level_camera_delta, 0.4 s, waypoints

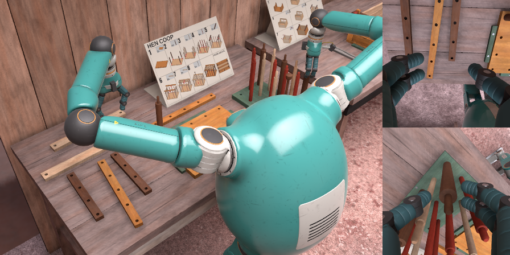R 476 958 1457, 0 100 0, -9 0 -100, 37, tips 0 -28 145, 12 26 146, -12 27 147. L -267 855 1075, -1 100 0, 79 1 62, 56, tips 0 37 146, 12 -36 147, -12 -36 147. Base. Camera 1179, -1 65 76, 100 1 0

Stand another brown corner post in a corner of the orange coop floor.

R500515501501500500498t500502500i500498500m500498500 L500500500500500500499t500500500i500500500m500500500 B500500500
